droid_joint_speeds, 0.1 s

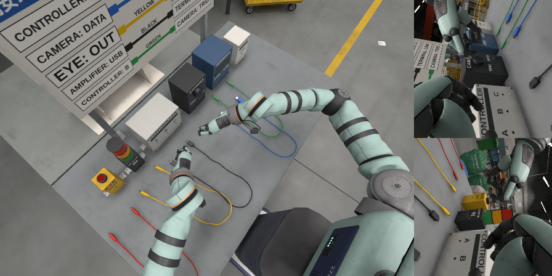R joints 72 57 -49 102 84 -53 -9, 601 -100 168, 56 3 -83, 23 95 20, 18, tips 13 18 91, 14 61 91, 5 37 63. L joints 86 53 -65 104 72 -58 20, 596 55 171, 53 9 -84, -39 91 -15, 18, tips 14 -18 90, 14 -60 91, 5 -36 63. Torso joints 226. Base. Camera 410 144 821, 23 -31 -92, -76 -65 2

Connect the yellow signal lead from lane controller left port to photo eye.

[0.30, -0.40, -0.18, -0.62, 0.48, -0.24, -0.88, 0.77, 0.000, 0.000, 0.000, 0.000, 0.000, 0.000, 0.000, 0.000, 0.000, 0.10, -0.16, -0.14, -0.48, 0.52, 0.24, -1.20, 0.77, 0.000, 0.000, 0.000, 0.000, 0.000, 0.000, 0.000, 0.000, 0.000, 0.000, 0.000, 0.000, 0.00]
